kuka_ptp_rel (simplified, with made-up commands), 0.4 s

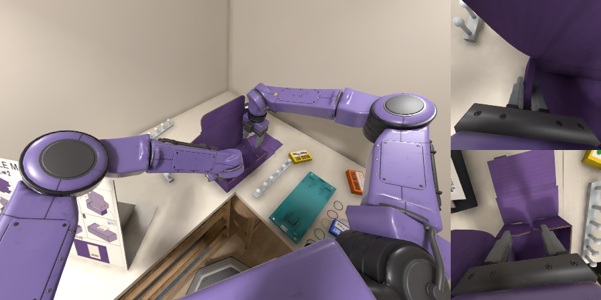R joints 114 48 55 90 81 87 76, 552 -285 76, 2 0 -100, -91 -41 -2, 60. L joints 111 -12 57 88 61 84 100, 481 -75 27, 49 21 -85, 40 -92 0, 14. Torso joints 680. Base. Head -18 50. Camera 118 -22 592, 61 -20 -76, -31 -95 0

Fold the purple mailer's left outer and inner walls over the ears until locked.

R: PTP_REL {A1 0.24, A2 0.22, A3 -0.03, A4 0.53, A5 -0.19, A6 0.02, A7 0.32}
L: PTP_REL {A1 2.61, A2 1.56, A3 1.98, A4 1.79, A5 1.09, A6 0.91, A7 -1.75}
L: GRIP(34.7)
